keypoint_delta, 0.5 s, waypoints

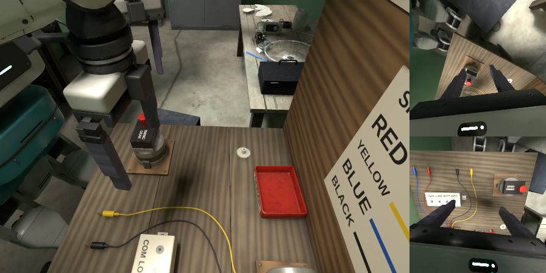R -118 305 256, 0 100 0, 19 0 98, 128. L -157 317 521, 5 98 -21, 85 7 53, 68. Base. Camera 516, -1 73 68, 100 1 0

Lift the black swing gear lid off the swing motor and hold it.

R500500500 L510550397495484416468495516 B500500500
